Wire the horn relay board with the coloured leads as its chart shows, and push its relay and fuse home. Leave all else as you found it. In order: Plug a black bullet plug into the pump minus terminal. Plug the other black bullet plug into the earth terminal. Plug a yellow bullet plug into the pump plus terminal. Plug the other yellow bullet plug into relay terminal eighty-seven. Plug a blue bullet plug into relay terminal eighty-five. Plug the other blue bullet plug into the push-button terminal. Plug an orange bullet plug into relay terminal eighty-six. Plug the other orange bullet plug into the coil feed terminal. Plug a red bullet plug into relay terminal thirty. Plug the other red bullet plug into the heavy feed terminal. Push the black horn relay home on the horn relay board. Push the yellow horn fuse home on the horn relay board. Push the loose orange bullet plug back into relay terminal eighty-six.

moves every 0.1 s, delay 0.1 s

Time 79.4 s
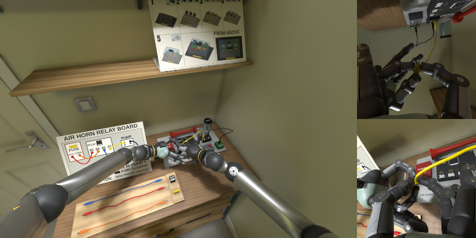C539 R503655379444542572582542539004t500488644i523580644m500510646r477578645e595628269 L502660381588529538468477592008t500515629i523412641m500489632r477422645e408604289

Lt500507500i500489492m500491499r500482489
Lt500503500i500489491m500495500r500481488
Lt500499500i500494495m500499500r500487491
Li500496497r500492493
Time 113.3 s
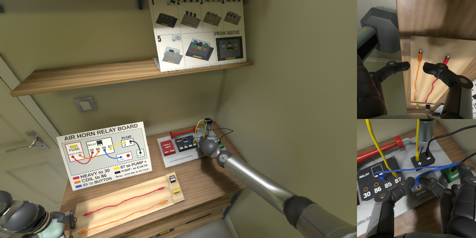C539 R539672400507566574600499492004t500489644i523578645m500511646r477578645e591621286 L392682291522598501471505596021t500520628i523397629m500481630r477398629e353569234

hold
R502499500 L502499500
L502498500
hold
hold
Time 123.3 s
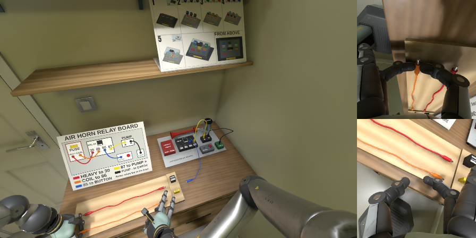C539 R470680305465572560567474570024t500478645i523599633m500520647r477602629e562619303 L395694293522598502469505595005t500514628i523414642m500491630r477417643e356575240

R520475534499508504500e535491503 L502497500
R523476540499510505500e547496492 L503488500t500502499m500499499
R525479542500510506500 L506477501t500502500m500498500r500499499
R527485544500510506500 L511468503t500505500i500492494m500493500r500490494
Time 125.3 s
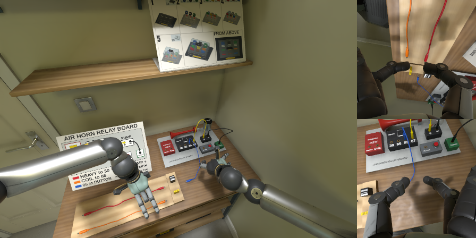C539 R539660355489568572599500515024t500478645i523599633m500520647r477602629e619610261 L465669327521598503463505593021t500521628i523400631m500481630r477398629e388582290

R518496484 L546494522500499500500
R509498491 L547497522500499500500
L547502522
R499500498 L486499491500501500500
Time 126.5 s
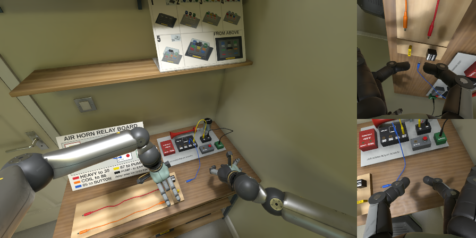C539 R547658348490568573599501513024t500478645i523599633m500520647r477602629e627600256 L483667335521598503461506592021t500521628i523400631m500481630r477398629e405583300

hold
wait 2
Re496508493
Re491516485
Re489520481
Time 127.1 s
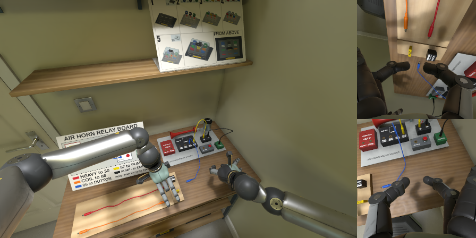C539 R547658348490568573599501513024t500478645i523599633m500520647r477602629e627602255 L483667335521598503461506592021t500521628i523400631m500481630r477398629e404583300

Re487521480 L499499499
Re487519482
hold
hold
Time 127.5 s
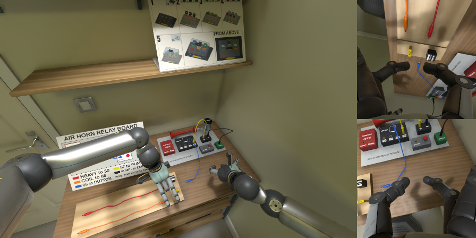C539 R547658348490568572599501513024t500478645i523599633m500520647r477602629e621609247 L482667335521598503461506592021t500521628i523400631m500481630r477398629e404583300

L501500500
L508502502
L516505506
L526508511
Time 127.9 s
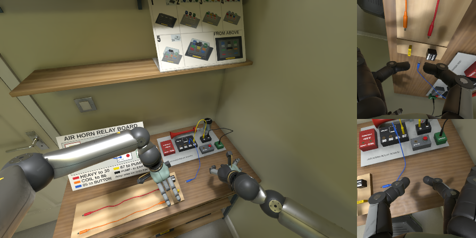C539 R547658348490568572599501513024t500478645i523599633m500520647r477602629e621610246 L484668336521598503461506592021t500521628i523400631m500481630r477398629e406583301

L534510515500499500500
L539512517
L539514517501499500500
L532519514
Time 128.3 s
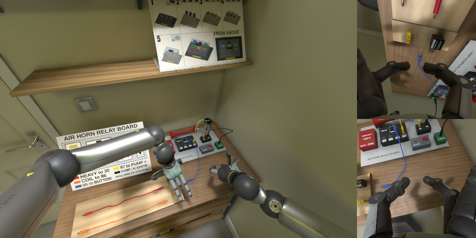C539 R547658348490568572599501513024t500478645i523599633m500520647r477602629e621610246 L498672342521598502461506592021t500521628i523400631m500481630r477398629e422585305

L523524509
L513522505
L506516502
L502509500
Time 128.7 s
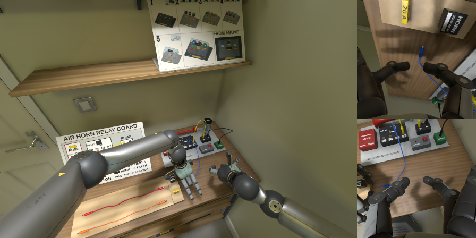C539 R547658348490568572599501513024t500478645i523599633m500520647r477602629e621610246 L509682347521598503460506592021t500521628i523400631m500481630r477398629e436588305

hold
hold
hold
hold
hold
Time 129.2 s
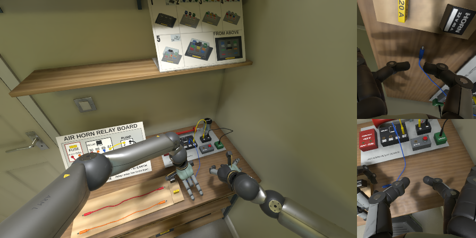C539 R547658348490568572599501513024t500478645i523599633m500520647r477602629e621610246 L510684348521598504460505592021t500521628i523400631m500481630r477398629e438589305

L497499498
hold
L498499498
hold
hold
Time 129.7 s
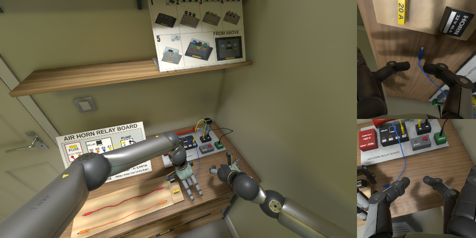C539 R547658348490568572599501513024t500478645i523599633m500520647r477602629e621610246 L509684348521598504460505592021t500521628i523400631m500481630r477398629e438589305

L499500499
L500507501500501500500
L501514502500502500500
L501518504500503500500
L500519504501503500500
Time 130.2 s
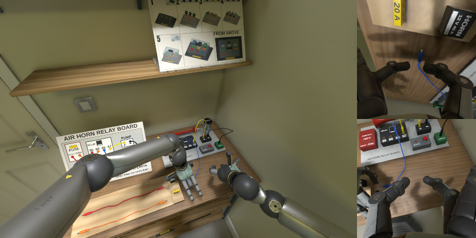C539 R547658348490568572599501513024t500478645i523599633m500520647r477602629e621610246 L510688348521598503462505592021t500521628i523400631m500481630r477398629e440590304

L500516502501502500500
L500512500
L499509499500501500500
L499508498
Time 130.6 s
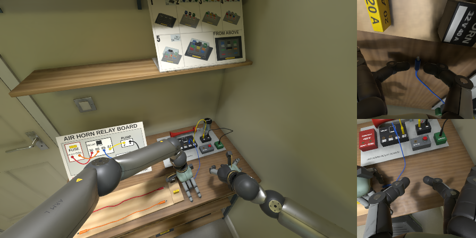C539 R547658348490568572599501513024t500478645i523599633m500520647r477602629e621610246 L510695350521598503465505593021t500521628i523400631m500481630r477398629e446593302

L499504499
Lt500500501
L499501498
Lt500500502
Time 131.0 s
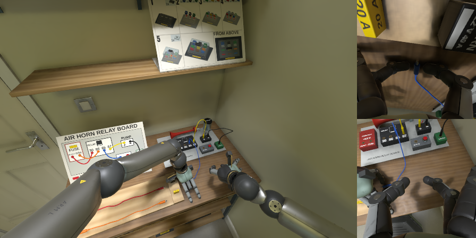C539 R547658348490568572599501513024t500478645i523599633m500520647r477602629e621610247 L510697350521598503465505594021t500520628i523400631m500481630r477398629e447594302

Li500498498m500502500
Lt500496501m500505500
L499502497
Lm500505500
L499502497t500497501m500505500
Lm500505500
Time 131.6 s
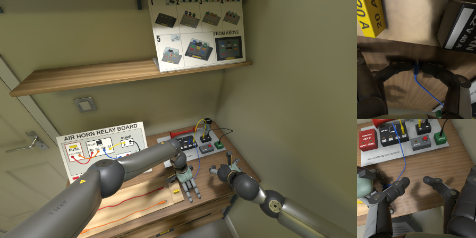C539 R547658348490568572599501513024t500478645i523599633m500520647r477602629e621610247 L510697350521598503465505594013t500517628i523400632m500486630r477398629e447594302

Lt500497501m500505500
Lt500497501m500505500
Lt500501501m500501500
L499499497t500500499i500499499m500503498r500503503
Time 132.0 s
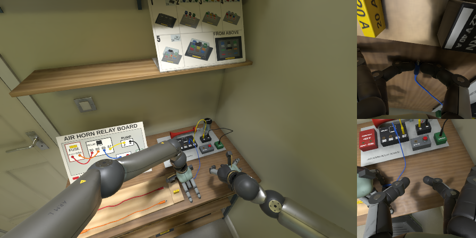C539 R547658348490568572599501513024t500478645i523599633m500520647r477602629e621610247 L510697351521598503465505594007t500515628i523400632m500490631r477398629e447594302

L499496498t500499499i500503502m500504497r500506505
L499493499t500497499i500505504m500505497
L499491499i500505504m500504498r500506505
L499494498t500498500i500501501m500502500r500506505
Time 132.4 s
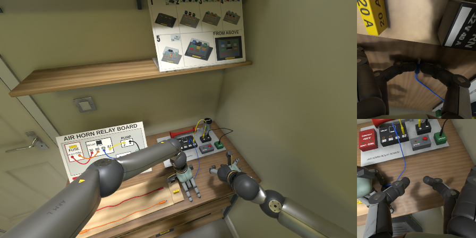C539 R547658348490568572599501513024t500478645i523599633m500520647r477602629e621610246 L510696350521598503465505594005t500515628i523405636m500492629r477402633e446593302

Li500498498
Lr500501501
Lt500498499i500497498m500503499r500498498
L499497499t500497499m500504498
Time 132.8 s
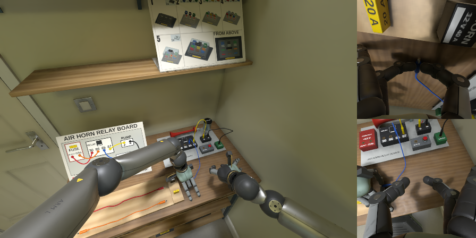C539 R547658348490568572599501513024t500478645i523599633m500520647r477602629e621610246 L510695350521598503465505594005t500515629i523408638m500492630r477407637e446593303

L499489500t500496498i500498498m500506497r500501500
L499478502i500501501r500501501
L497468504501500498500t500495498i500503502m500507497r500501501
L496463505502500496500i500502501
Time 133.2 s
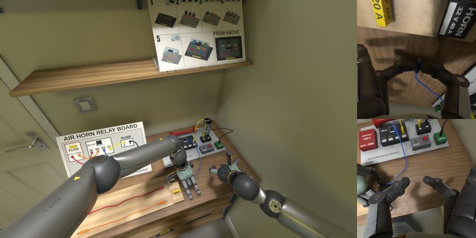C539 R547658348490568572599501513024t500478645i523599633m500520647r477602629e621610246 L510690351521598503465505594004t500515629i523409638m500492630r477410639e444590304

L495470503505501493500r500501500
L494480501507502489500i500503502m500507496
L493486500508502488500t500495497i500505503m500508495
L493489500509501488500r500504502
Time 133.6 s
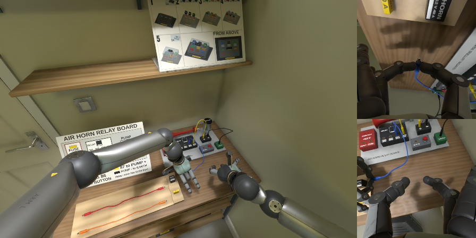C539 R547658348490568572599501513024t500478645i523599633m500520647r477602629e621610246 L509678353531595509467502594004t500514629i523411640m500492631r477412640e428588305

L494491500509501487500i500503501m500507496r500506504
L494491500508502487500i500502501m500508495r500507504
L494491500508502488500i500503501m500507496
L494490500509502488500i500504502m500508495r500501500
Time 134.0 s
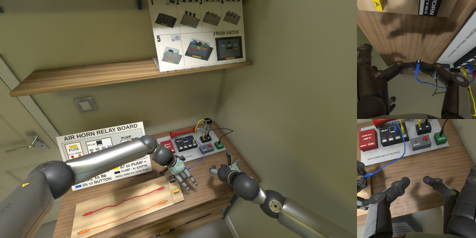C539 R547658348490568572599501513024t500478645i523599633m500520647r477602629e621610246 L507673353548586519469497595004t500514629i523416642m500492631r477416643e412592299

L493491500509502487500m500507496r500501500
R498498498 L493491500508501487500i500504502r500502501e476508483
R493497497501499503500 L494491499508501488500i500503501m500508495r500503501
R486495496502497506500 L494491499509502488500m500507496r500503501
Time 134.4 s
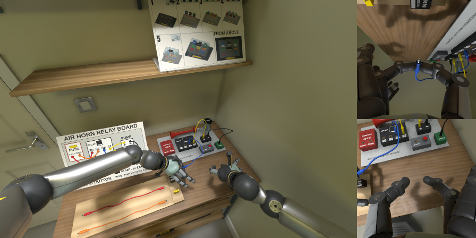C539 R547658348490568572599501513024t500478645i523599633m500520647r477602629e621610247 L505669354564572527470491595004t500514629i523420644m500492631r477419644e401596292

R479493494502495510500 L494491500509502488500
R473492492503493513500 L494492500509501487500
R469491491503493514500 L494491500508501487500
R468490492503493515500 L494491500508502488500
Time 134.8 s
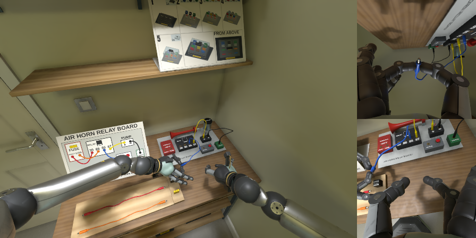C539 R538655346476563574597514520024t500478645i523599633m500520647r477602629e621610244 L503665355576555534470484594004t500514629i523422645m500492631r477422645e393600284

R468491492504492516500 L494491500509502488500
R468492492504492516500 L494493500508501488500
R468491493503492515500e493506500 L496494500507501491500
R468492496503493514500e491509503 L497495499505501493500
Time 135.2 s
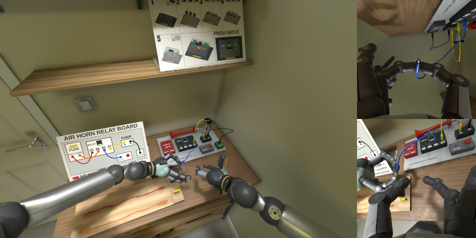C539 R524651343454551573588535531024t500478645i523599633m500520647r477602629e619613242 L501661355585536537469479593004t500514629i523422645m500492631r477422645e390604278

R472499505503495510500 L498497499503500496500
R476506513502497506500
R482508515
R487507512
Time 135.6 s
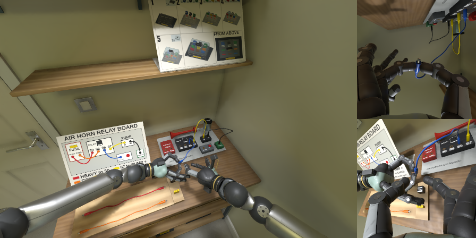C539 R511651346442540571579546539024t500478645i523599633m500520647r477602629e612619244 L501660355588529538468476592004t500514629i523422645m500492631r477422645e390606276

R493503506
hold
hold
hold
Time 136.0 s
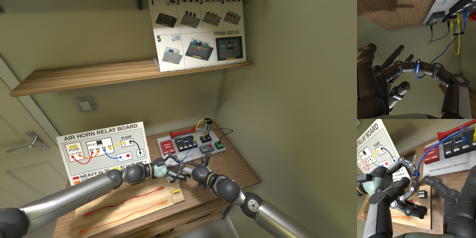C539 R507653349441539571579547540024t500478645i523599633m500520647r477602629e608623247 L501660355588529538468476592004t500514629i523422645m500492631r477422645e390606276

hold
hold
L500500500
R499499499
hold
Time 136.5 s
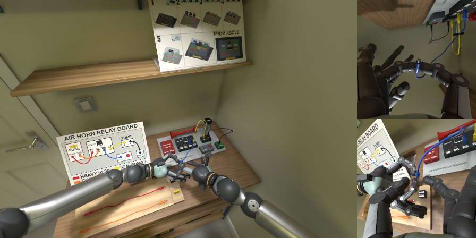C539 R508653349441540571579547540024t500478645i523599633m500520647r477602629e608623247 L501660355588529538468477592004t500514629i523422645m500492631r477422645e391606276

hold
hold
R496503504500501502500
R492507509501501503500
R491508510501500503500 L500499499
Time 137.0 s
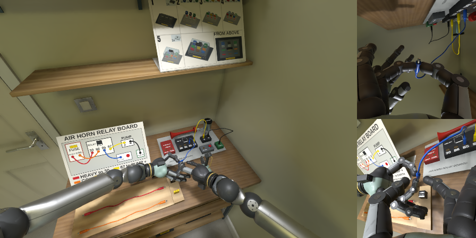C539 R507653350441539571579548539024t500478645i523599633m500520647r477602629e607624247 L501660356588529538468476592004t500514629i523422645m500492631r477422645e391606276

R493507509501500503500
R496504505
hold
hold
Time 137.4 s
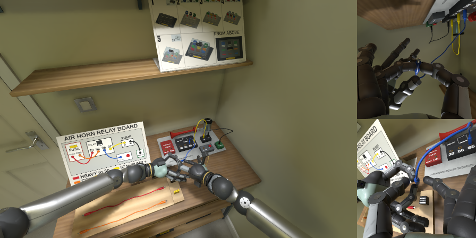C539 R504657354440536572577550540024t500478645i523599633m500520647r477602629e603627249 L501660355588529538468477592004t500514629i523422645m500492631r477422645e391606276

hold
hold
R500499499499500500500t500503500m500496500
R501499500t500504500m500495500
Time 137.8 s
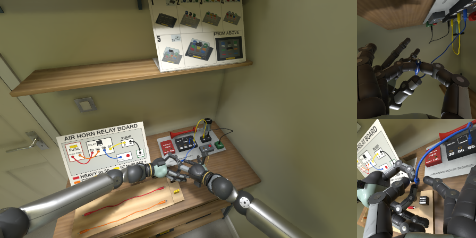C539 R504657354440536572577550540024t500478645i523599633m500520647r477602629e602627249 L501660355588529538468476592004t500514629i523422645m500492631r477422645e391606276

Rt500504500m500495500
Rt500504500m500495500
Rt500504500m500495500
Rt500504500m500495500
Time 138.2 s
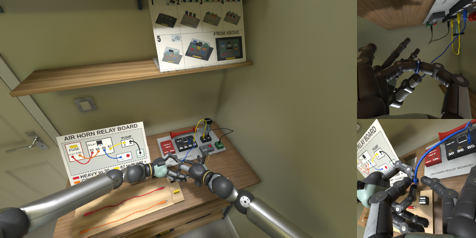C539 R504657354440536571577550539015t500482645i523599633m500515647r477602629e603627249 L501660355588529538468476592004t500514629i523422645m500492631r477422645e391606276

Rt500504500m500495500
Rt500504500m500495500
Rt500499500m500499499 Lt500496498m500505497
Rt500507497i500503498m500487494r500498502 Lt500499499m500502499
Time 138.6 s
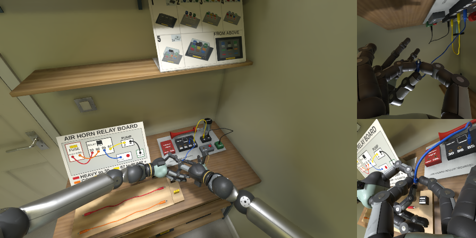C539 R504657354440536571577550539008t500485645i523599633m500511647r477602629e603627249 L501660355588529538468476592004t500514629i523422645m500492631r477422645e391606276

Rt500514493i500499500m500476487r500495504 Lt500501500m500499500
Rt500520490i500496503m500470482r500494505
Ri500494505m500471483r500494505 Lt500502500m500499500
Ri500494505r500494505 Lt500502500m500498500
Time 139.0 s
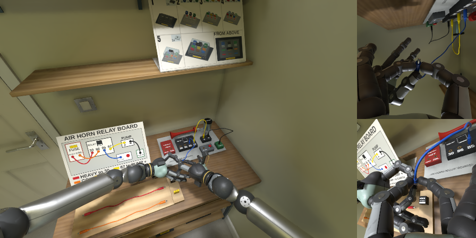C539 R504657355440536571577550539004t500487644i523597634m500509646r477598633e603627249 L501660355588529538468476592005t500515629i523422645m500492631r477422645e391606276

Ri500493505r500493505 Lt500504500m500496500
Rr500493505 Lt500506500i500492496m500490500r500492496
Ri500496503r500493504 Li500484491r500484491
Ri500495503r500493504 Lt500503500i500483490r500483490
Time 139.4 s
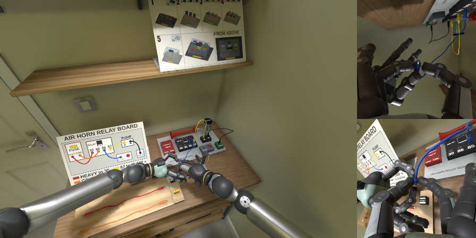C539 R504657354440536571577550539004t500487644i523590639m500509646r477591638e603627249 L501660355588529538468476592015t500519629i523419643m500486631r477419643e391606276

Rr500493504 Lt500500499i500485490r500484490
Ri500498501r500493504 Lt500499500i500489492r500490492
Ri500498501r500493504 L498499498i500493494r500493494
L490496495
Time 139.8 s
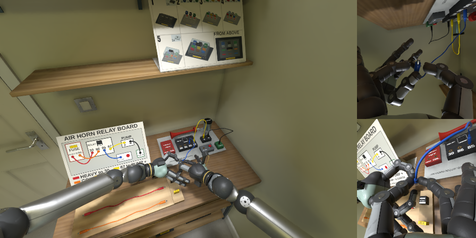C539 R504657354440536571577550539004t500487644i523586642m500509646r477583643e603627249 L501660355588529538468476592021t500520629i523400632m500481631r477401632e391606276

L481493490i500499499r500497498
Ri500497501r500498501 L474492486499500501500i500496496
R500499499500500499500 L468494483498500503500i500496496
R505501504499502497500 L462498479496500506500
